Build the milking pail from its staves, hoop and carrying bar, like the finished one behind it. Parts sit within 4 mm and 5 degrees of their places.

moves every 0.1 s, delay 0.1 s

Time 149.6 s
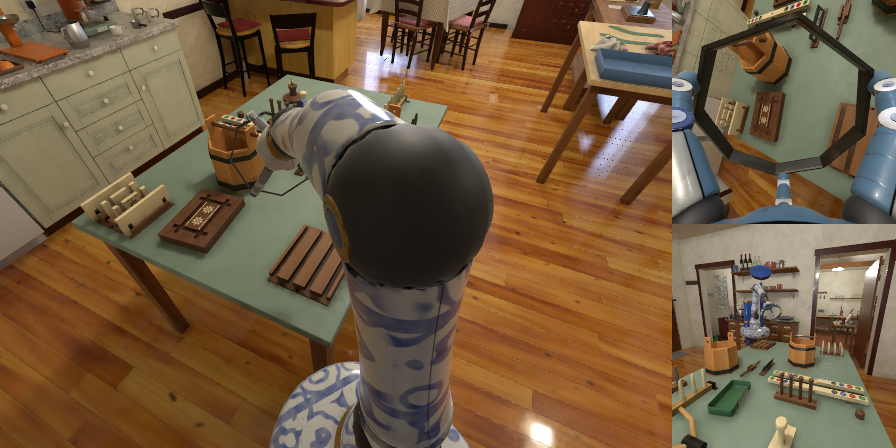C546 R462600404470563572551574456142t500405638i583547638m417547637e508532288

B503477511
B504470515
B506464518
B507458521
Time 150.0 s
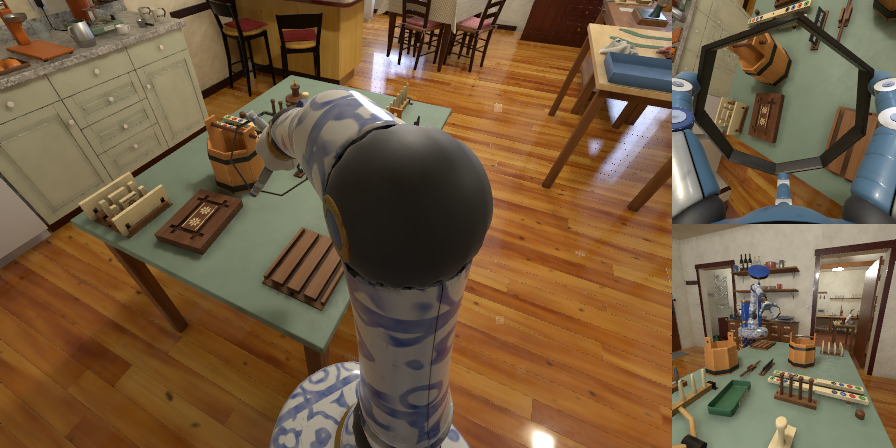C546 R462600404470563572551574456142t500405638i583547638m417547637e508532288

Rt501536511m535474512 B508452524
B508447526
B509443528
B510439530
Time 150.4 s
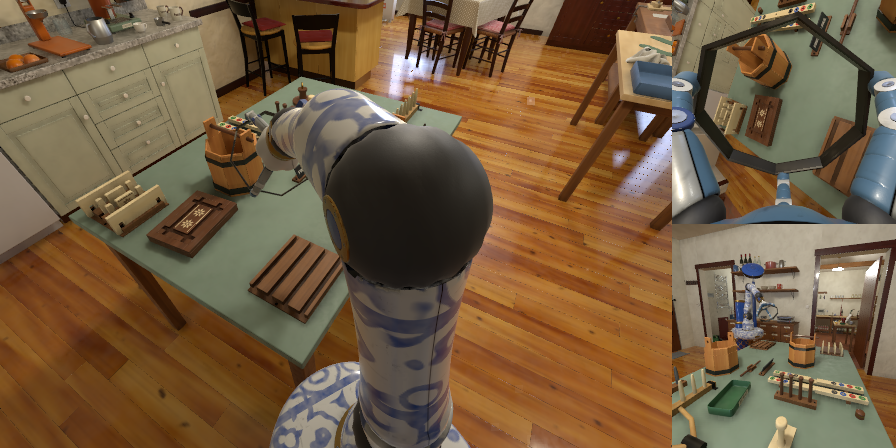C546 R462600404470563572551574456142t500405638i582547638m417547637e509532289

B511437531
B511435532
B511434532
Rt501537510i464474511 B511434533
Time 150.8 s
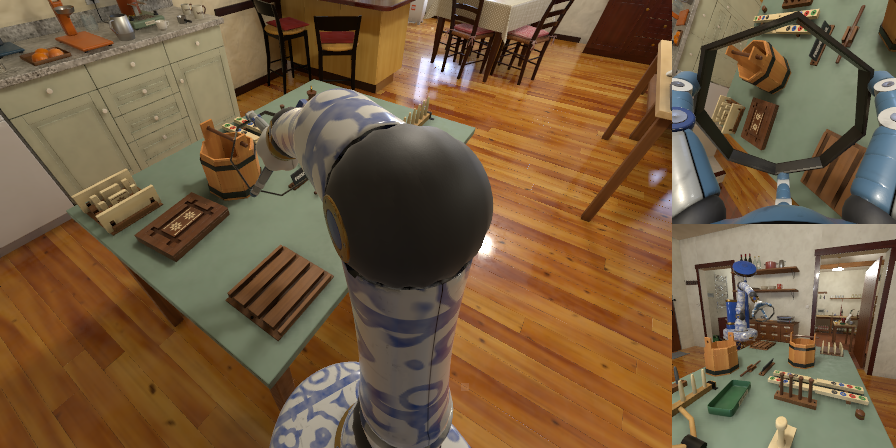C546 R462600404470563572551574456142t500405638i582547638m417547637e509532289

B511435532
B511437531
B510440530
B509443528
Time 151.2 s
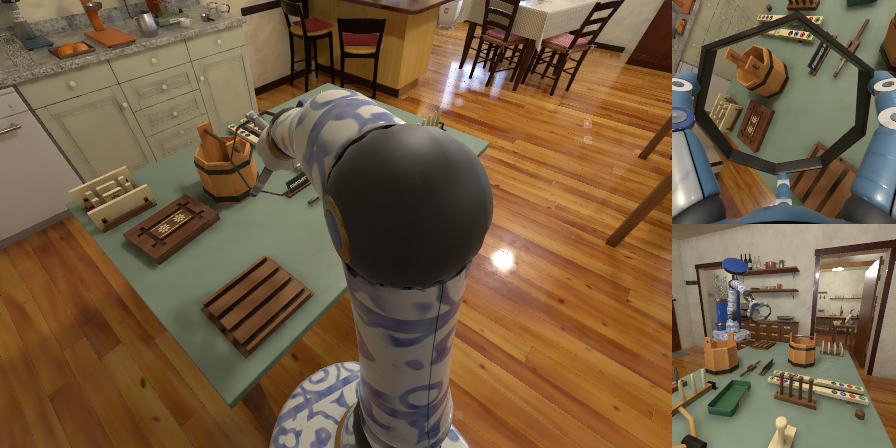C546 R462600404470563572550574456142t500405638i583547638m417547637e509532289

B509447526
B508452524
B507458521
B505463518
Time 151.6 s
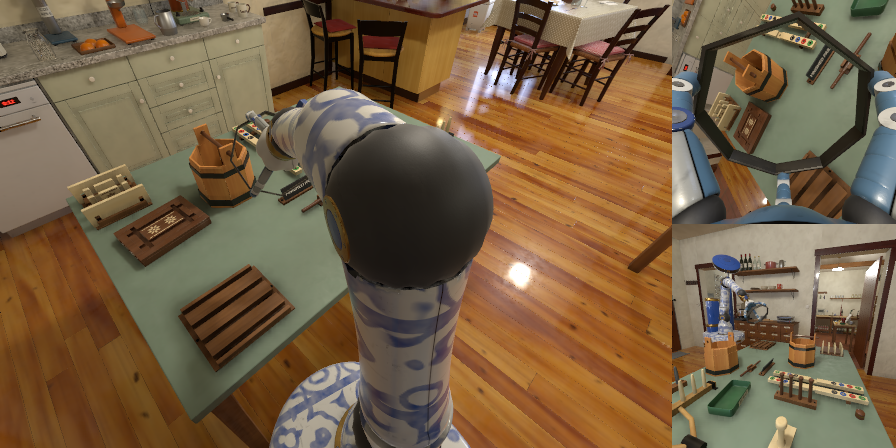C546 R462600404470563572550574456142t500405638i582547638m417547637e508532288

B504470515
B503477511
B503485507
B502492504
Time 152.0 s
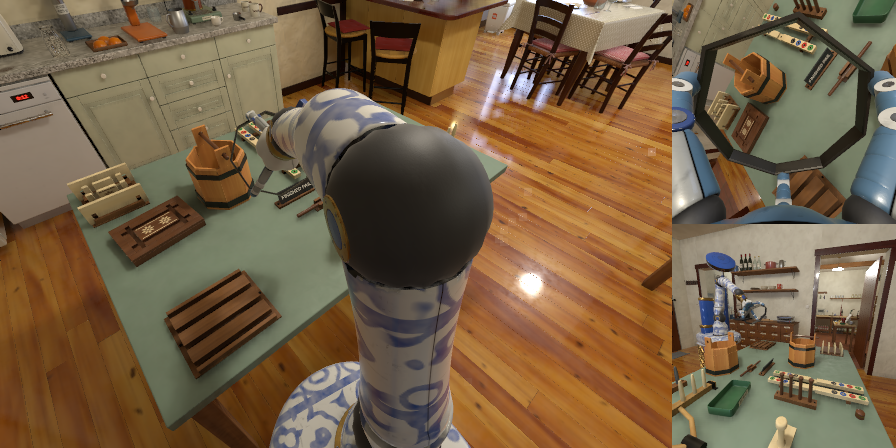C546 R462600404470563572550574456142t500405638i582547638m417547637e507532287

B502494501
B504488498
B509476496
Rt501537511i465473511 B514463495
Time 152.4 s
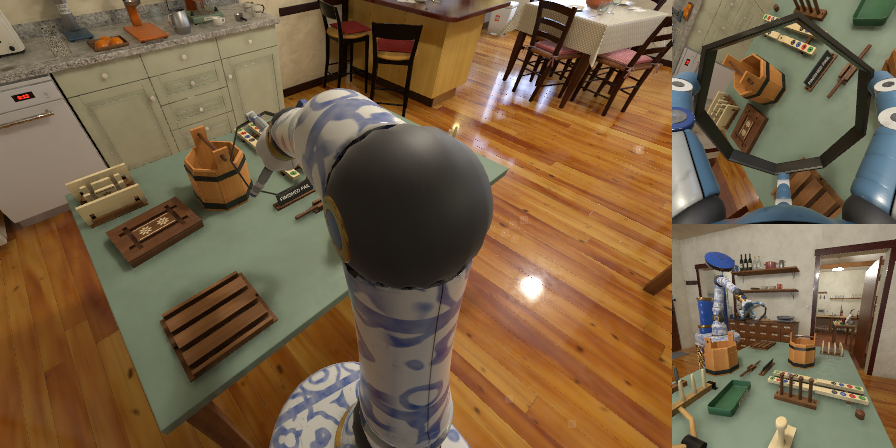C546 R462600404470563572551574456142t500405638i582547638m417547637e508532289

B518453494
B521446493
B522442492
B523440492
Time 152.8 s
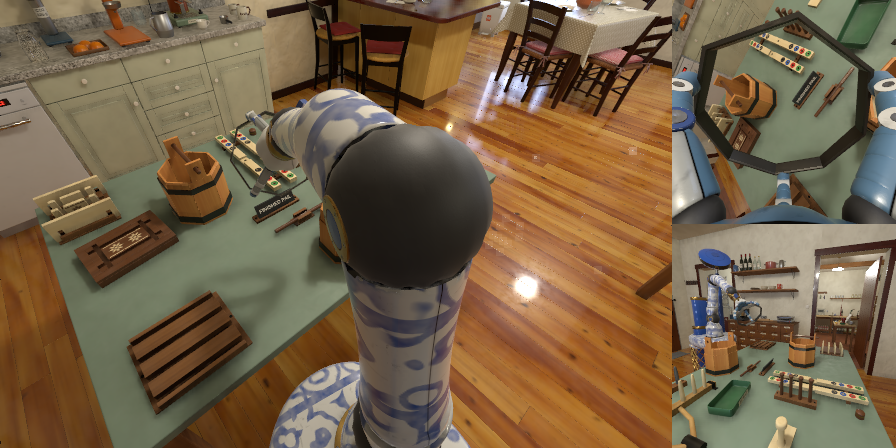C546 R462600404470563572551574456142t500405638i583547638m417547637e509532290

B522441492
B520446493
B518454493
R499499498501500500500 B514463495
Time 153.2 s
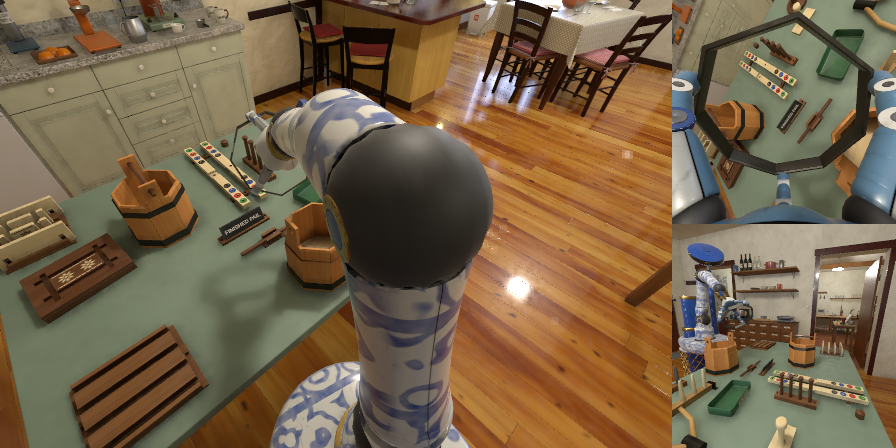C546 R462600404470563572550574456142t500405638i583547638m417547637e508532289

B510474496
B505486498
hold
hold
